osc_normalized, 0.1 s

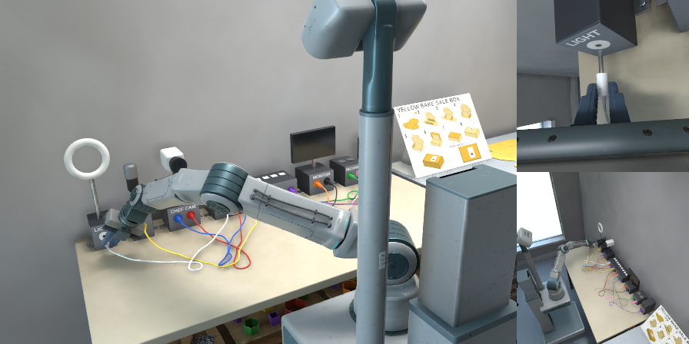R 675 537 53, 50 50 -70, 1 -82 -58, 13. Base. Camera -633 593 703, 86 -37 -35, -41 -91 -6

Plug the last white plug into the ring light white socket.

[0.015, -0.001, 0.000, 0.000, 0.000, 0.000, 1.00, 0.000, 0.000, 0.000]
